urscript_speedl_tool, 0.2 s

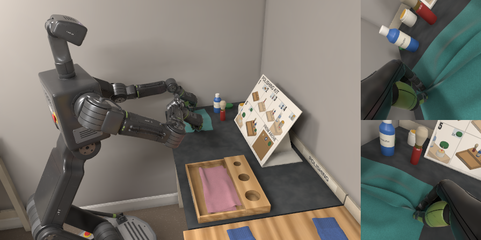R 24 864 1376, -3 95 32, 100 0 10, 0, tips 16 39 126, 16 54 126, 7 43 71, -10 40 63, -21 39 57. L 7 865 1572, -2 97 25, -99 0 -10, 0, tips 14 -37 124, 17 -53 125, 6 -45 63, -10 -42 56, -22 -42 51. Base. Camera 880, -3 51 86, 100 7 0

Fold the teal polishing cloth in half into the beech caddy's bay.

speedl(in_tool([0.006, 0.000, -0.014, 0.00, 0.00, 0.00]), a=5) # right
rq_move(255) # right
set_thumb([0.000, 0.000, 0.000]) # right
set_index([0.000, 0.000, 0.000]) # right
set_middle([0.000, 0.000, -0.010]) # right
set_ring([0.000, 0.000, -0.005]) # right
set_little([0.000, 0.000, -0.005]) # right
speedl(in_tool([-0.004, 0.001, -0.010, 0.00, 0.00, 0.00]), a=5) # left
rq_move(255) # left
set_thumb([0.000, 0.000, 0.000]) # left
set_index([0.000, 0.000, 0.000]) # left
set_middle([0.000, 0.000, 0.000]) # left
set_ring([0.000, 0.000, 0.000]) # left
set_little([0.000, 0.000, 0.000]) # left
set_base([0.000, 0.000, 0.00])
